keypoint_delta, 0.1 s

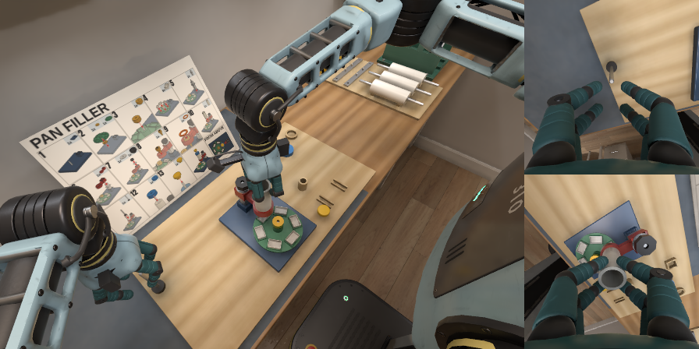R -15 442 304, 0 100 2, -34 -2 94, 10, tips 19 -12 130, 19 14 130, -19 15 130, -19 -14 130. L -239 469 133, 0 100 0, 88 0 47, 24, tips 19 20 131, 19 -20 131, -19 -21 131, -19 20 131. Base. Camera 608, -3 79 61, 100 3 0

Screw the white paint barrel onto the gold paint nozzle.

R498501502487499507518499490t499510496i502479490m502478489r502523487 L500500500504500502496500498t500500500i500499500m500500500r500500500 B500500500
